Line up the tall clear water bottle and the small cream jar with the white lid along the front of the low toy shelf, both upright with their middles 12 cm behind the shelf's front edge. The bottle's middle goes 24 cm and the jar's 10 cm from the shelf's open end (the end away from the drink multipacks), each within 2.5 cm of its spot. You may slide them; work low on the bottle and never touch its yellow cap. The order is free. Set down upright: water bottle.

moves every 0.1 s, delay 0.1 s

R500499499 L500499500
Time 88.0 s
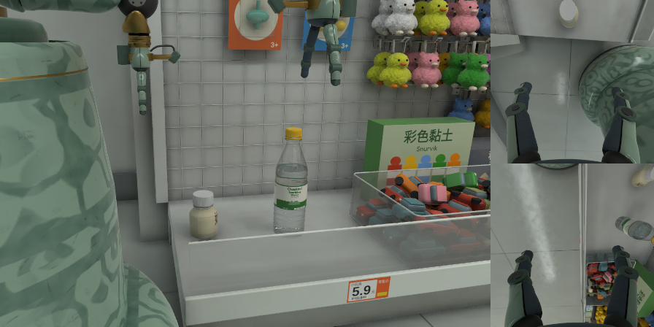C517 R520511387500600500477500597083t500451596i500549597e518453326 L452529435500600500523500403083t500550596i500451597e392476417

R499502500e497513499 L499502500e503507494
R499509500e492533497 L499509499e506518483
R499515499e489544497 L499514499e508525477
R500514499e489542498 L500513499e510525477
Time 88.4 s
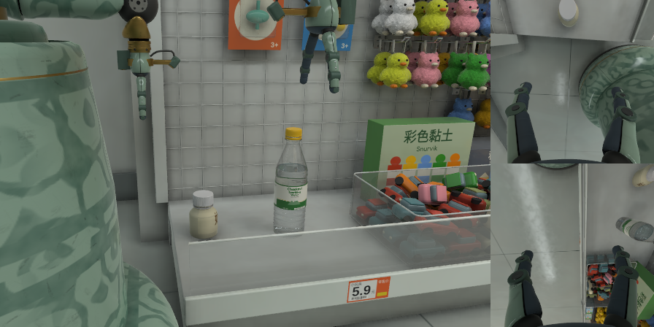C517 R519514387500600500477500597083t500450596i500549597e516459325 L452532435500600500523500403083t500550596i500451597e393479414

R500507499e489532500 L500508500e510520479
R500500499e491517501 Le508511486
L500499500
hold
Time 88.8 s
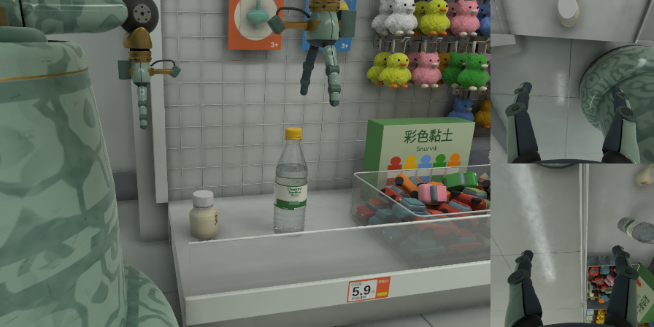C517 R520516387500600500477500597083t500450596i500549597e511473324 L452535435500600500523500403083t500550596i500451597e397487405

hold
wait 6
L500499499501501500500
L504501499502507498500
L510504500503515496500
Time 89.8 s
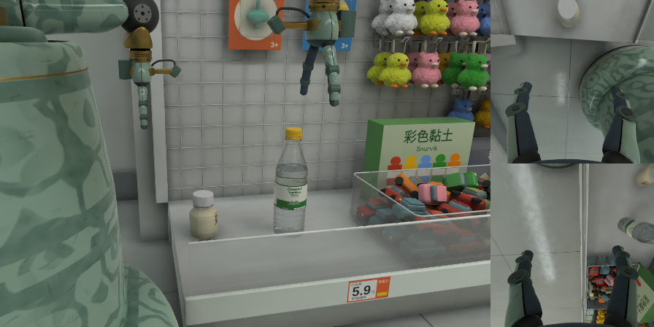C517 R520516387500600500477500597083t500450596i500549597e511473325 L452535435500600500523500403083t500550596i500451597e397487405

L517507500506525495500
L522509500509533493500
L526510500512538493500
L527512500514540494500
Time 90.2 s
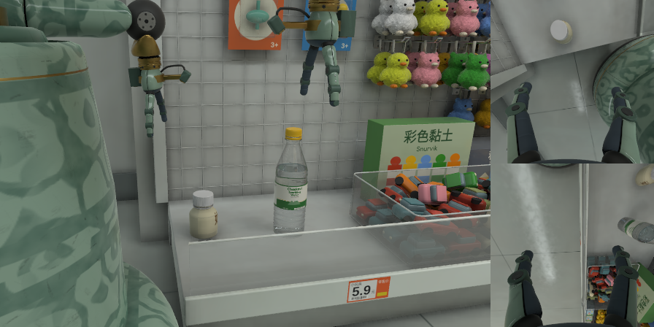C517 R520516387500600500477500597083t500450596i500549597e511473324 L459538435509599507488509401083t500550596i500451597e397487410

L528512500516540495500
L528511500517540496500
L528511500519539498500
L528512500520538499500
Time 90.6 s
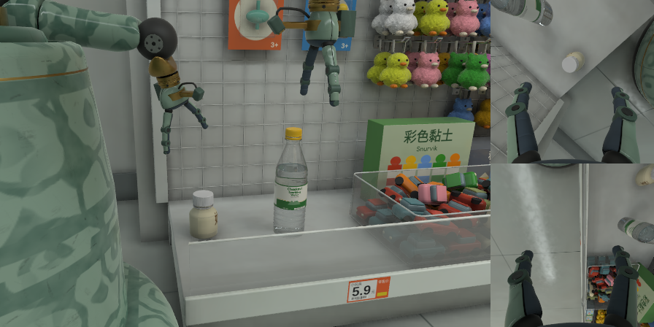C517 R520516387500600500477500597083t500450596i500549597e511473324 L472543436525595520435532431083t500550596i500451597e401486420

L528512500522538500500
L527511500524537501500
L528511500525535502500
L528512500526534504500
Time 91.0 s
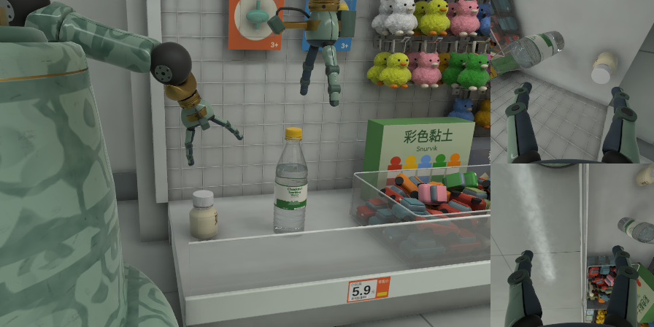C517 R520516387500600500477500597083t500450596i500549597e511473324 L485549436540586532411545491083t500550596i500451597e409488427

L528512500528533505500
L528511500529531506500
L526511500529528506500
L524510500527525506500
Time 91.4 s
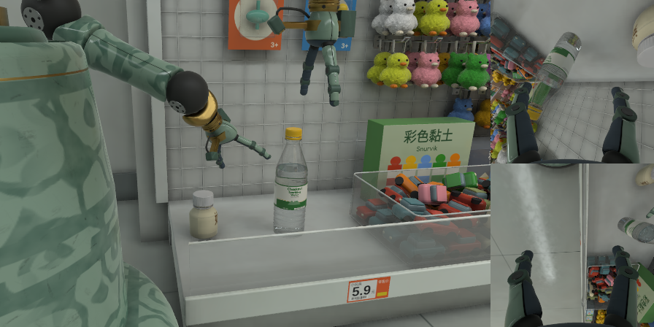C517 R520516387500600500477500597083t500450596i500549597e511473324 L498554437553574542419529551083t500550596i500451597e421492429

L518507499521518505500
L512504500514511504500
L506501500507505502500
hold
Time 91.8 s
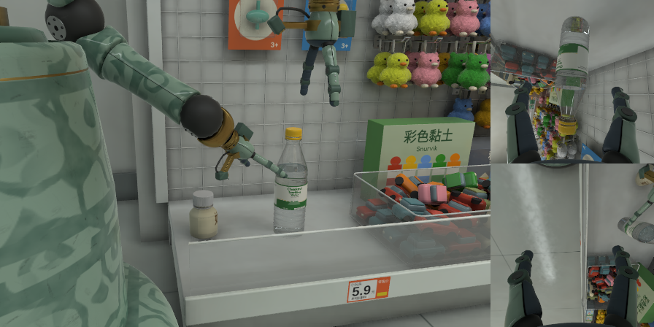C517 R520516387500600500477500597083t500450596i500549597e511473324 L506558437560563548437501577083t500550596i500451597e429494427

hold
L499499500
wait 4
L499498500
hold
